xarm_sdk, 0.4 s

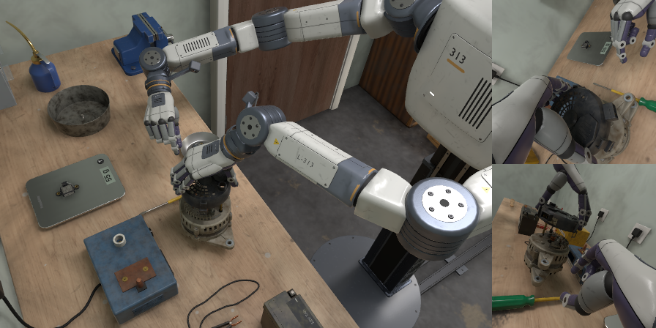R 573 -378 137, 0 55 -84, 47 74 48, 20, tips 15 23 125, 15 72 126, 6 43 74, -10 40 66, -22 39 59. L 585 -205 198, 0 0 -100, -84 54 0, 96, tips 14 15 122, 21 -107 123, 4 -106 125, -13 -102 122, -28 -99 105. Base. Camera 833 280 914, -38 -52 -77, -85 53 6
right.set_servo_cartesian([573.2, -378.2, 137.1, 150.1, -14.8, 155.9])
right.set_gripper_position(176)
right.move_thumb(15.0, 22.5, 124.7)
right.move_index(14.9, 71.6, 125.7)
right.move_middle(6.1, 43.3, 74.3)
right.move_ring(-9.9, 40.3, 65.8)
right.move_little(-21.6, 38.9, 59.2)
left.set_servo_cartesian([584.6, -205.4, 197.7, 179.9, -0.3, -122.6])
left.set_gripper_position(850)
left.move_thumb(14.4, 15.2, 121.7)
left.move_index(21.0, -106.6, 123.2)
left.move_middle(3.9, -105.9, 124.9)
left.move_ring(-12.7, -101.8, 121.6)
left.move_little(-27.8, -99.3, 105.0)
base.move(0.0, 0.0, 0.0)

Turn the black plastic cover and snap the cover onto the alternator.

right.set_gripper_position(175)
right.move_thumb(14.8, 21.7, 124.0)
right.move_index(14.7, 70.7, 124.9)
right.move_middle(6.0, 43.4, 74.4)
right.move_ring(-10.0, 39.9, 65.8)
right.move_little(-21.4, 38.9, 59.2)
left.set_servo_cartesian([586.4, -206.3, 169.3, 180.0, -0.3, -122.6])
left.set_gripper_position(810)
left.move_thumb(13.4, -12.7, 126.7)
left.move_index(19.0, -89.6, 127.2)
left.move_middle(4.5, -94.0, 125.8)
left.move_ring(-11.7, -94.8, 122.6)
left.move_little(-27.4, -100.4, 104.4)
base.move(-0.1, 0.0, 0.0)
